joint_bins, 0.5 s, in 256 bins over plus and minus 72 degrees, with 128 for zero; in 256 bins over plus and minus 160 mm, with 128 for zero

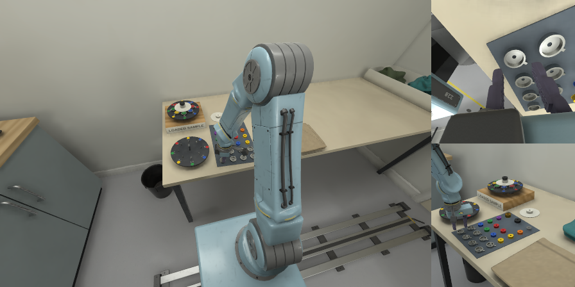R joints 2 25 8 131 -16 28 -70, 430 30 44, 0 0 -100, 97 -25 0, 37. Torso joints 453. Camera 17 167 639, 65 -15 -74, -23 -97 0

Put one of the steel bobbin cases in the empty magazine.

125 134 126 128 128 121 132 0 128
